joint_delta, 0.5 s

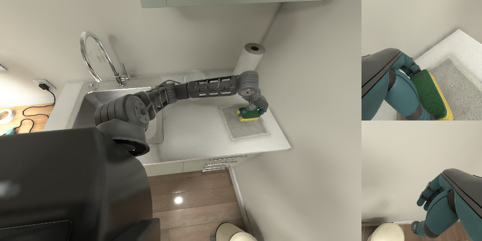R joints 91 50 -89 118 -125 96 -84, 528 -197 1069, 0 0 -100, 87 -49 0, 30, tips 15 24 124, 21 69 125, 4 69 125, -12 70 122. L joints 21 50 -10 109 44 -80 21, 559 373 994, 0 0 -100, -100 1 0, 84, tips 16 8 124, 21 -90 125, 4 -92 125, -13 -87 121. Torso joints 455. Base. Head 84 60. Camera 167 67 1523, 5 50 -86, 99 -11 0

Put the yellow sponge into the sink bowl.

R500500500499500500500499t500501500i500500500m500500500r500500500 L533471448621515425527485t500496501i500501500m500500500r500502500
